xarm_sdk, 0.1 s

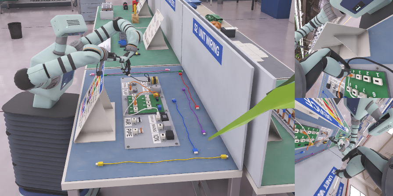R 510 -232 1151, 77 56 -31, -59 80 -4, 20, tips 13 17 104, 13 62 105, 6 37 63. L 475 43 980, 16 -11 -98, 52 86 -1, 7, tips 13 -26 104, 13 -54 106, 6 -38 54. Base. Camera 907 -1742 1660, -16 89 -42, 99 17 -2
right.set_servo_cartesian([510.0, -231.6, 1150.9, -171.9, 71.8, -135.8])
right.set_gripper_position(208)
right.move_thumb(13.0, 17.0, 104.4)
right.move_index(12.9, 62.1, 105.2)
right.move_middle(5.6, 36.5, 62.5)
left.set_servo_cartesian([474.6, 42.7, 979.7, -179.3, 11.4, 148.9])
left.set_gripper_position(76)
left.move_thumb(12.5, -25.8, 104.4)
left.move_index(12.8, -53.6, 105.8)
left.move_middle(5.7, -37.6, 53.9)
base.move(0.0, 0.0, 0.0)

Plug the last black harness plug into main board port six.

right.set_servo_cartesian([510.2, -231.7, 1150.7, -171.9, 71.8, -135.8])
right.set_gripper_position(207)
right.move_thumb(13.3, 16.7, 104.4)
right.move_index(12.8, 62.4, 105.3)
right.move_middle(5.6, 36.6, 62.6)
left.set_servo_cartesian([494.4, 45.3, 969.0, -179.3, 7.7, 163.9])
left.set_gripper_position(0)
left.move_thumb(14.5, -39.3, 100.0)
left.move_index(14.8, -40.1, 101.4)
left.move_middle(5.6, -37.1, 53.4)
